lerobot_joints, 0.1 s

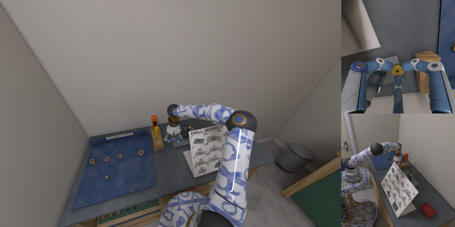R joints -140 -51 -109 100 -53 69 -8, 526 53 133, 1 -1 -100, 58 81 0, 21, tips 0 -19 132, 15 9 132, -15 9 131. Torso joints 576. Base. Camera 26 139 754, 78 -11 -61, -13 -99 0
{"j1.pos": -139.7, "j2.pos": -51.3, "j3.pos": -108.5, "j4.pos": 100.1, "j5.pos": -52.9, "j6.pos": 69.4, "j7.pos": -8.0, "grip.pos": 15, "thumb_x.pos": 0.0, "thumb_y.pos": -19.5, "thumb_z.pos": 132.0, "index_x.pos": 15.3, "index_y.pos": 9.1, "index_z.pos": 131.6, "middle_x.pos": -15.2, "middle_y.pos": 9.5, "middle_z.pos": 131.4, "t1.pos": 576.5, "forward.pos": 0.0, "left.pos": 0.0, "turn_left.pos": 0.0}

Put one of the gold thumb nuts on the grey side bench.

{"j1.pos": -140.3, "j2.pos": -52.6, "j3.pos": -109.7, "j4.pos": 108.6, "j5.pos": -56.8, "j6.pos": 63.2, "j7.pos": -5.7, "grip.pos": 4, "thumb_x.pos": 0.0, "thumb_y.pos": -15.8, "thumb_z.pos": 130.0, "index_x.pos": 10.8, "index_y.pos": 6.6, "index_z.pos": 129.3, "middle_x.pos": -10.4, "middle_y.pos": 6.9, "middle_z.pos": 128.6, "t1.pos": 576.5, "forward.pos": 0.1, "left.pos": 0.0, "turn_left.pos": 0.0}
